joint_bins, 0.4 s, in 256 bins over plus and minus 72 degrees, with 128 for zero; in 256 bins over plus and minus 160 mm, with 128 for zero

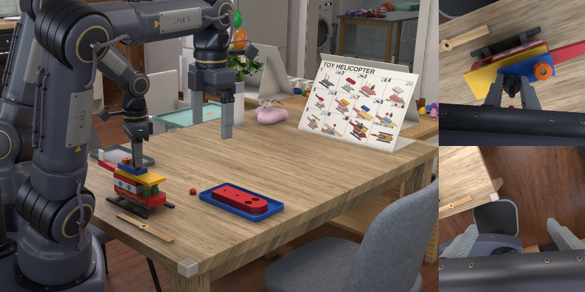R joints -24 5 -6 90 -19 91 19, 385 -203 357, 0 0 -100, 0 -100 0, 110. L joints -39 26 -50 114 -1 46 163, 399 251 133, 0 0 -100, 16 99 0, 25. Torso joints 464. Base. Camera -161 -1186 693, 47 82 -32, 87 -50 0

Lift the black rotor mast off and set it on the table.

128 128 128 128 128 128 128 255 128 128 128 128 128 128 130 84 128 128 128 128
